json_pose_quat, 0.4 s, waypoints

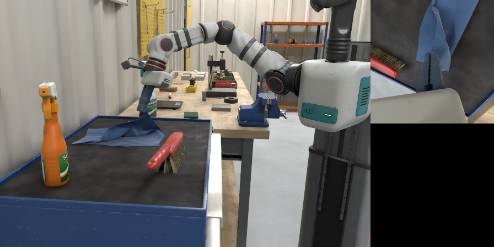R 519 -371 1060, 41 3 -91, -14 -99 -9, 1. Camera 1052 485 1286, -62 -74 -26, -77 64 1
{"arm": {"position": [0.519, -0.371, 1.060], "rotation": [0.032, -0.974, 0.078, -0.209], "gripper": 0.001}}

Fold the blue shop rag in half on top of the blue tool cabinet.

{"arm": {"position": [0.530, -0.309, 1.035], "rotation": [0.077, -0.975, 0.023, -0.205], "gripper": 0.000}}
